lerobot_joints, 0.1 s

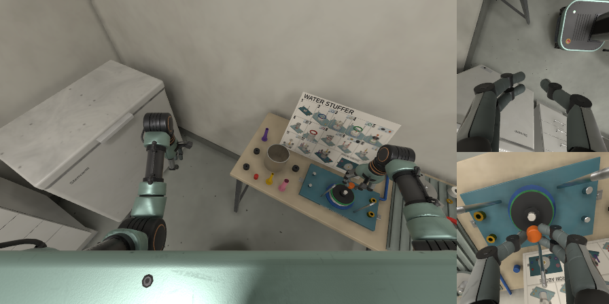R joints 6 41 72 41 -82 -62, 428 -530 916, 0 0 -100, 64 77 0, 16, tips 0 -17 145, 12 16 147, -12 17 146. L joints 16 -4 92 -4 -108 -1, 498 210 992, 0 0 -100, -100 1 0, 24, tips 0 21 145, 12 -20 146, -12 -20 147. Torso joints 906. Base. Head 0 57. Camera 123 -2 1654, 54 0 -84, 0 -100 0
{"right_j1.pos": 6.3, "right_j2.pos": 40.6, "right_j3.pos": 71.6, "right_j4.pos": 41.0, "right_j5.pos": -82.0, "right_j6.pos": -62.2, "right_grip.pos": 13, "right_thumb_x.pos": 0.0, "right_thumb_y.pos": -17.3, "right_thumb_z.pos": 144.9, "right_index_x.pos": 11.5, "right_index_y.pos": 16.0, "right_index_z.pos": 147.0, "right_middle_x.pos": -11.5, "right_middle_y.pos": 16.6, "right_middle_z.pos": 146.4, "left_j1.pos": 15.8, "left_j2.pos": -4.4, "left_j3.pos": 92.5, "left_j4.pos": -4.3, "left_j5.pos": -108.2, "left_j6.pos": -0.5, "left_grip.pos": 19, "left_thumb_x.pos": 0.0, "left_thumb_y.pos": 21.0, "left_thumb_z.pos": 145.5, "left_index_x.pos": 11.5, "left_index_y.pos": -20.4, "left_index_z.pos": 146.3, "left_middle_x.pos": -11.5, "left_middle_y.pos": -20.0, "left_middle_z.pos": 146.9, "t1.pos": 906.1, "forward.pos": 0.0, "left.pos": 0.0, "turn_left.pos": 0.0, "pan.pos": 0.0, "tilt.pos": 57.4}

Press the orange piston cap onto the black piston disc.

{"right_j1.pos": 6.6, "right_j2.pos": 40.0, "right_j3.pos": 70.3, "right_j4.pos": 40.3, "right_j5.pos": -81.1, "right_j6.pos": -62.9, "right_grip.pos": 1, "right_thumb_x.pos": 0.0, "right_thumb_y.pos": -5.7, "right_thumb_z.pos": 140.1, "right_index_x.pos": 11.5, "right_index_y.pos": 5.7, "right_index_z.pos": 143.6, "right_middle_x.pos": -11.5, "right_middle_y.pos": 8.3, "right_middle_z.pos": 143.4, "left_j1.pos": 15.9, "left_j2.pos": -4.4, "left_j3.pos": 92.4, "left_j4.pos": -4.3, "left_j5.pos": -108.2, "left_j6.pos": -0.5, "left_grip.pos": 19, "left_thumb_x.pos": 0.0, "left_thumb_y.pos": 20.5, "left_thumb_z.pos": 145.5, "left_index_x.pos": 11.5, "left_index_y.pos": -20.2, "left_index_z.pos": 146.3, "left_middle_x.pos": -11.5, "left_middle_y.pos": -19.9, "left_middle_z.pos": 147.0, "t1.pos": 906.1, "forward.pos": 0.0, "left.pos": -0.1, "turn_left.pos": 0.0, "pan.pos": 0.0, "tilt.pos": 57.4}
